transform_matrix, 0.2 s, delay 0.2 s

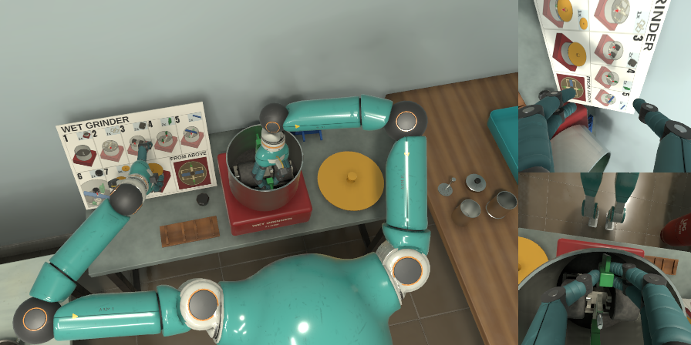R 407 3 233, -24 6 -97, -19 98 10, 10, tips 0 -14 145, 12 13 145, -12 14 146. L 508 310 269, 73 -20 -65, 66 1 75, 81, tips 0 50 145, 12 -49 147, -12 -49 147. Base. Camera -155 161 1402, 45 -10 -89, -19 -98 1
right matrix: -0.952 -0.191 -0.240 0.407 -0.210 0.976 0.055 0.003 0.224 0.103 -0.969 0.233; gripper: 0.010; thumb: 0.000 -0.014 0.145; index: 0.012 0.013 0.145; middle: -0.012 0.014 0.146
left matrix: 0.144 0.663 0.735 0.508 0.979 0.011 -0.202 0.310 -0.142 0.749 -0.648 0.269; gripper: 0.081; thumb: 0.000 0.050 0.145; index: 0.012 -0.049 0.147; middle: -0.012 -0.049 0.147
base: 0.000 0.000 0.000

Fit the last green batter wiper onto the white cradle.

right matrix: -0.951 -0.194 -0.240 0.407 -0.213 0.976 0.055 0.003 0.224 0.103 -0.969 0.221; gripper: 0.000; thumb: 0.000 0.002 0.138; index: 0.012 0.001 0.140; middle: -0.012 -0.001 0.140
left gripper: 0.082
